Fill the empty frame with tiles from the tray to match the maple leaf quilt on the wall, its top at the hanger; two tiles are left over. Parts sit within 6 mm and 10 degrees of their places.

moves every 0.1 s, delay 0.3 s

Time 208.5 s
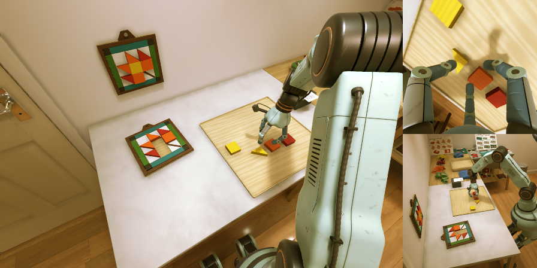C550 R570648369481597486578524558056t500464647i531518646m469518646e556529316

hold
hold
hold
R501506500
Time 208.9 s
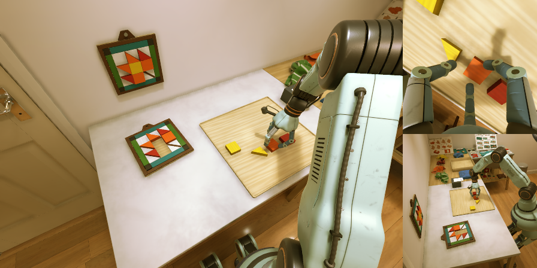C550 R576651369479597486582525551056t500464647i531518646m469518646e562533318

R502510499501501499500
R502508500
hold
hold
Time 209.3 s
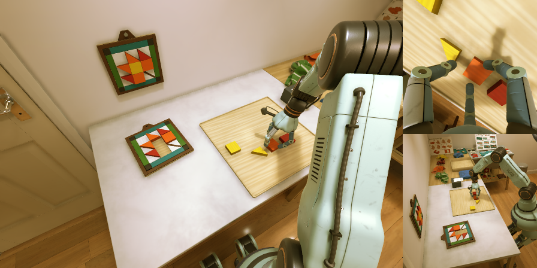C550 R576653369479597486582525551056t500464647i531518646m469518646e562533318

hold
Rt500505500i496498500m504498500
R499500500
Rt500505500i496498500m504498500
Rt500505500i496497500m504498500
Rm504498500
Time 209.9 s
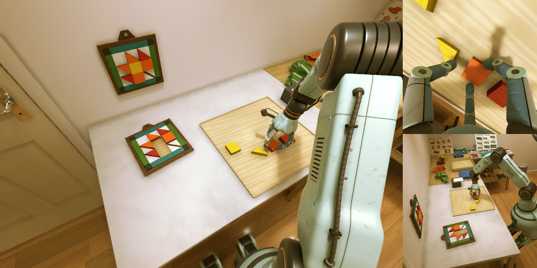C550 R576654369480597487583524551055t500465647i531518646m469518646e562533319

Rt500502499i497498499m503498499
Rt500503499i493497498m507496498
R500499499m507497497
R497488499t500502499
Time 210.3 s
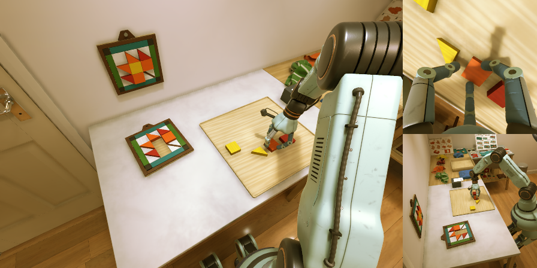C550 R576654369480597487583524551045t500472647i528515647m473515647e562533319

R490477499i493498498
R470481498
R449490497500499500500
R438497497
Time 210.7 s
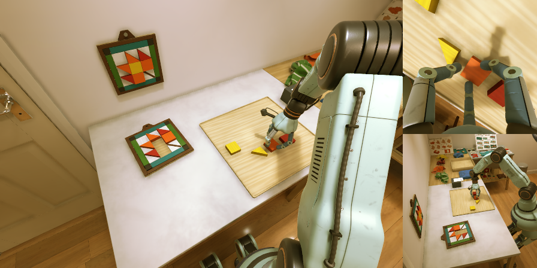C550 R575652368480597487583524551042t500474646i528514647m473513646e561532317

R437499496500499501500
R436500495
R437500496
R436500496
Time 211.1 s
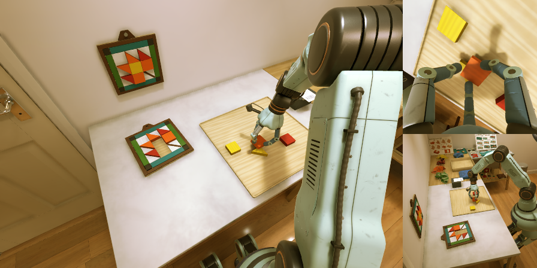C550 R557647368480597488582523552042t500475645i528514647m473513646e552527313

R436499496500499501500
R435499496
R436500496
R436500496500499501500
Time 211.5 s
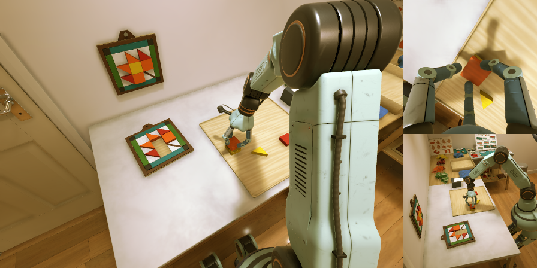C550 R529647366480597487582524552042t500475645i528514647m473513646e540525311

R436500497
R437500497
R437500497
R438499497500499501500
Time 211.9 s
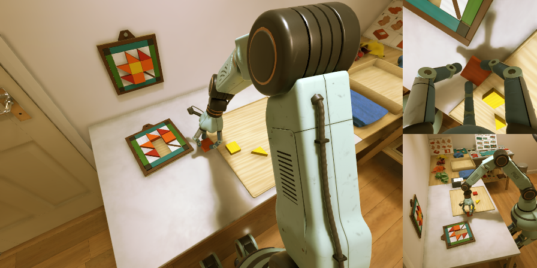C550 R501647365480597487581524553042t500475645i528514647m473513646e529527310

R441500496
R452502497
R467504499
R483503499
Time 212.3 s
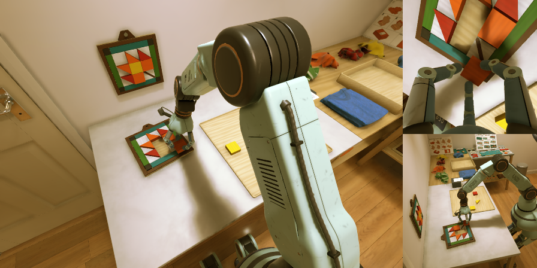C550 R474647363480597487581524554042t500475645i528514647m473513646e517531311

hold
hold
hold
hold
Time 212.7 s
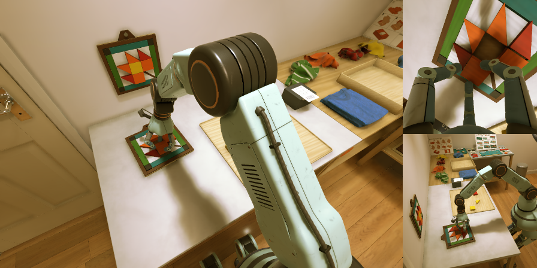C550 R458648362480597487580524554042t500475645i528514647m473513646e510536312

R500501503
R500503504501499501500
R500507503
R500509501501500500500
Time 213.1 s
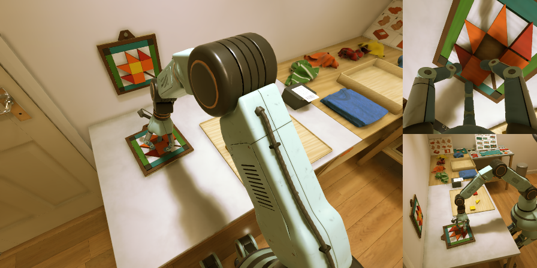C550 R458648363480597487580524554042t500475645i528514647m473513646e510536312

R500511501
R500510500
R501507498
R502502497
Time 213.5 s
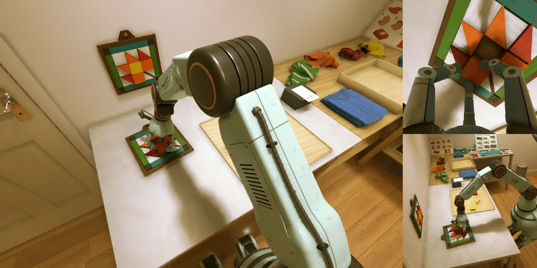C550 R458651364479597488580524555042t500475645i528514647m473513646e510537313

R503500496
R503500496
hold
hold
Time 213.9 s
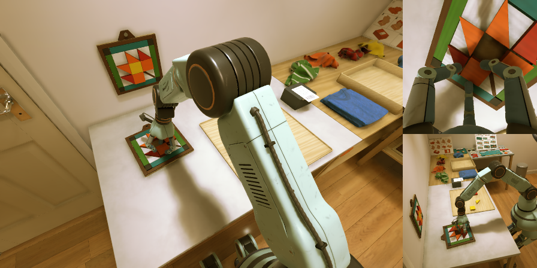C550 R459653363479597488580524555042t500475645i528514647m473513646e509538313

hold
R499500499i493499498m506499498
R498500498t500496501i496501499m503501500
Rt500493502i500502500m499503501
Rt500493501i501503500m498504500
Rt500495501m498503500
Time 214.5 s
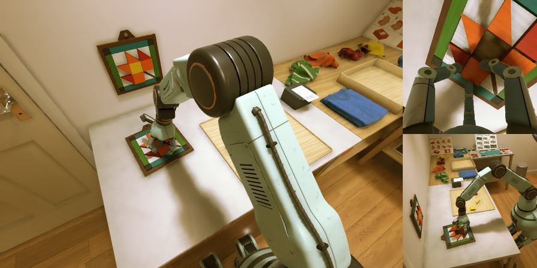C550 R459653362479597488580524555042t500475645i528514647m473513646e510537313

hold
R500498500t500497500i503502500m497502500
R505488500
R513480501500501500500t500498500i502501500
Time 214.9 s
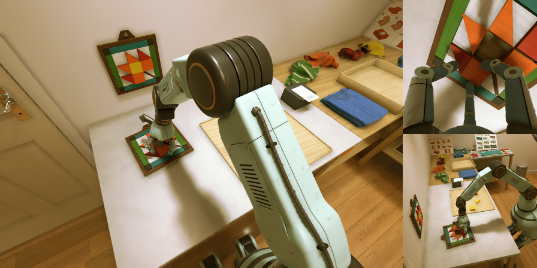C550 R459653362479597488580524555049t500467646i529516647m472516646e509537313

R532484502500502500500
R551492503500502500500
R561498503499503500500
R564500504499503500500
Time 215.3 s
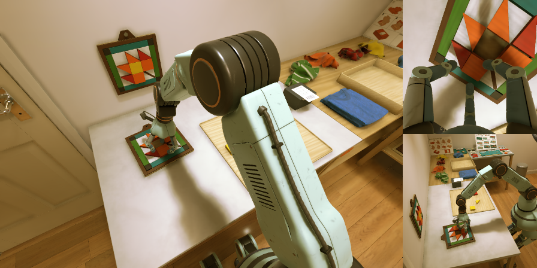C550 R461649362479597488580524555055t500465646i531518647m469518646e512534311

R562501504499503499500
R564500504500503499500
R564500503500503499500
R562500503499503499500
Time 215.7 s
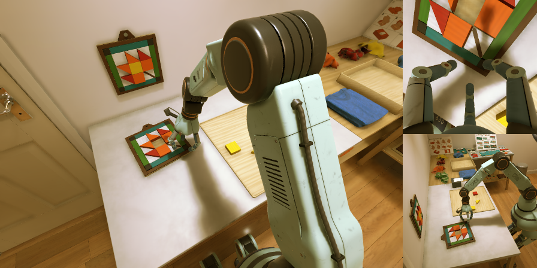C550 R485647363478597489582525551056t500464647i531518647m469518646e523528309

R561502503499503499500
R557503504499503499500
R542510503
R525515502500501498500
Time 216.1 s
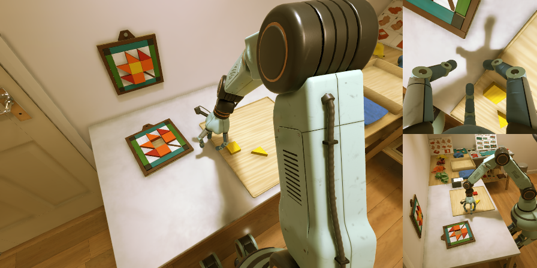C550 R513647364477597489585525547056t500464647i531518647m469518646e534524309

R512512501
R503504500
hold
hold
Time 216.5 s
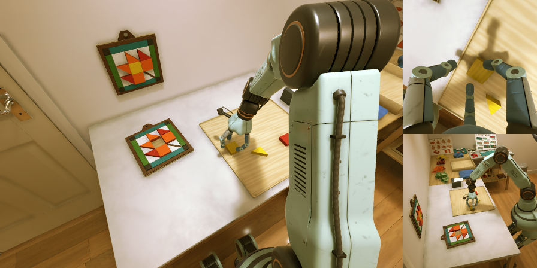C550 R531650365478597489586525544056t500464647i531518647m469518646e541526312

R500505501
R500510502
R500508502
hold
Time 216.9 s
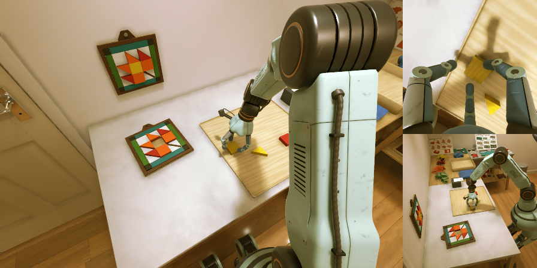C550 R532651365479597489587524544056t500464647i531518647m469518646e542526312

hold
hold
Rt500505500i496498500m504498500
hold
Rt500505500i496498500m504498500
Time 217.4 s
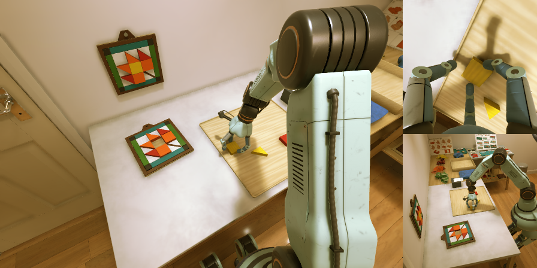C550 R532654365479597489587524544056t500464647i531518647m469518646e542528314

Rt500504500i496498500m504498500
Ri496498500m504498500
Rt500502499i496498499m503498499
Rt500504498i493496497m507496497
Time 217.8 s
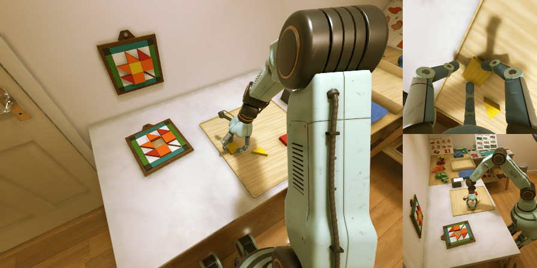C550 R532654365479597489587524544047t500470647i528516647m472516646e542528314

R499498500
R496487500
R489477501500499500500t500501500m507499498
R467480502500498500500
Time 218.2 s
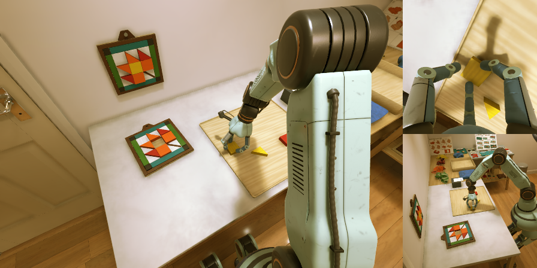C550 R532654365479597489587524544043t500474645i527514647m472514646e542528314

R445491504500498500500
R435498506500497500500
R433500505500497500500
R433499505500497501500
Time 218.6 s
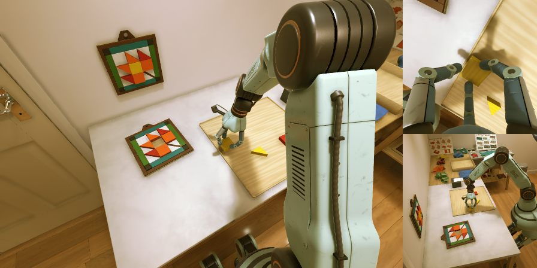C550 R522647366479597489586524546041t500475645i528513646m472513646e539525311

R433500505500497501500
R432500506500497501500
R432500505500497501500
R435500505500498501500
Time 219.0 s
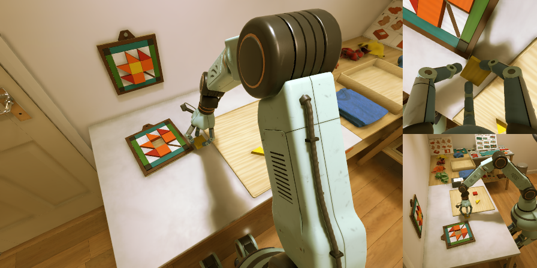C550 R494646369480597488584523550041t500475645i528513646m472513646e527529312

R437500505500498501500
R448502504500498501500
R464504503500498501500
R481503502
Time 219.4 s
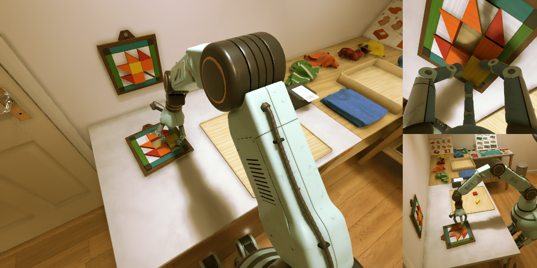C550 R465646371481597487582523553041t500475645i528513646m472513646e514537315

hold
hold
hold
hold
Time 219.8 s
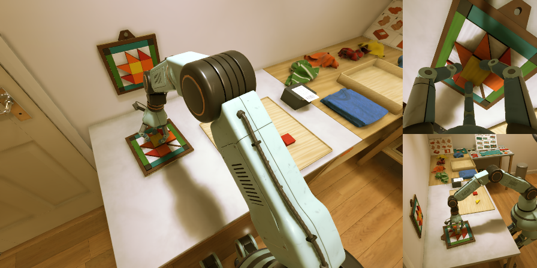C550 R451648372481597486580524555041t500475645i528513646m472513646e506545317

R501502501
R502504501501501500500
R502510501
R500514501
R499510500
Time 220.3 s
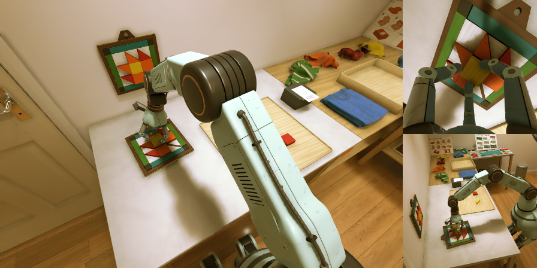C550 R452648373480597486580524555041t500475645i528513646m472513646e506545317

hold
hold
hold
hold
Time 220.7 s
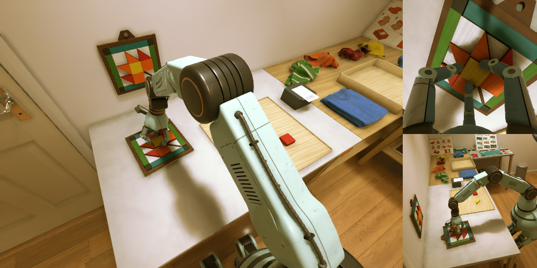C550 R452652373480597487581524554041t500475645i528513646m472513646e506547318

R499500499t500499500i493500498m506499498
R498500499t500496501i497501500m503501500
R498500499t500493501i500503500m500503500
Rt500492501i502504500m499503500
Rt500495501m499503500
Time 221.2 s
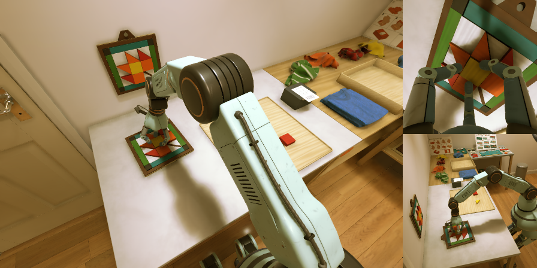C550 R452652373480597487581523554041t500475645i527513646m472513646e506547318

hold
R500497500t500493500i506504500m494504500
R501485500t500482500i515509500m484509500
R504472500t500471500i525514500m475514500
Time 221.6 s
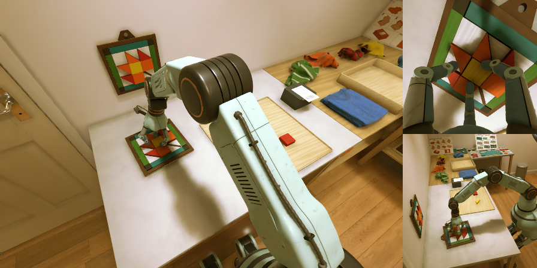C550 R451652372480597487581523554049t500467646i529516646m471516646e505547318

R519466502501500498500t500464500i531518500m469517500
R536466505503500495500t500470501i529517500m471517500
R552473506504500493500t500480499
R560479507505500492500t500493500
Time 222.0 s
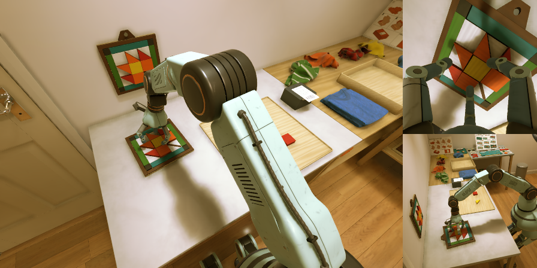C550 R452646372480597487581523554081t500450647i542524647m458524647e507543316

R564482508505500491500t500496499
R561484507505500491500
R549488506504500492500t500499500
R536491505503500494500
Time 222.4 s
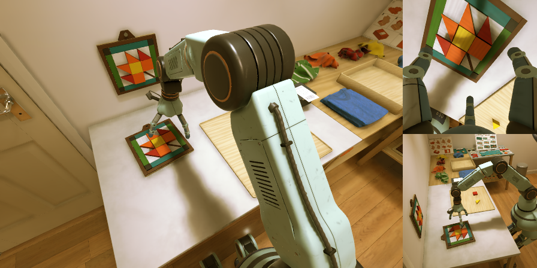C550 R473634375489599494582513555142t500419647i571541647m429541647e516532311

R519495503t500501500
hold
hold
hold
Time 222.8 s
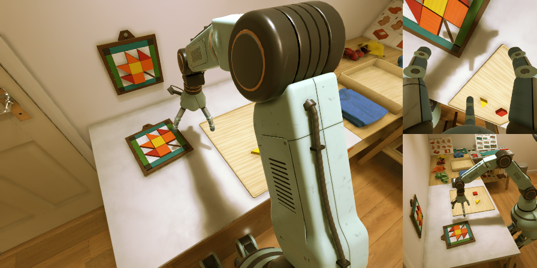C550 R494628378499600500583501556142t500417647i571541647m429541647e524525306

hold
hold
hold
hold
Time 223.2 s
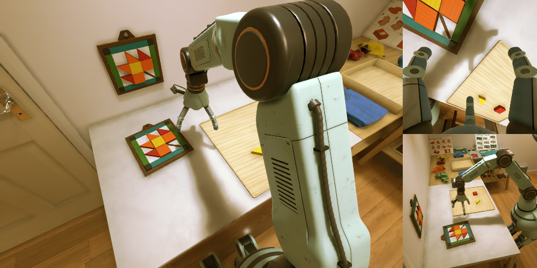C550 R496628378500600500583500556142t500418647i571541647m429541647e525524306

hold
hold
hold
hold
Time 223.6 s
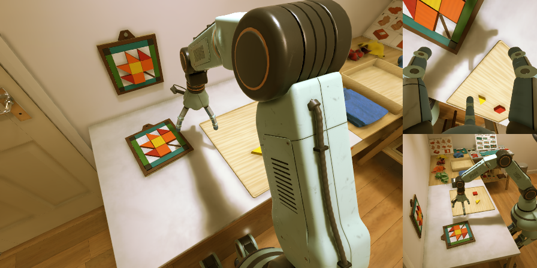C550 R496628378500600500583500556142t500418647i571541647m429541647e525524306

hold
hold
hold
hold
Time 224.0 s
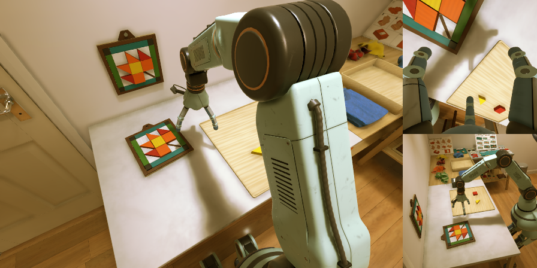C550 R496628378500600500583500556142t500418647i571541647m429541647e525524306

done
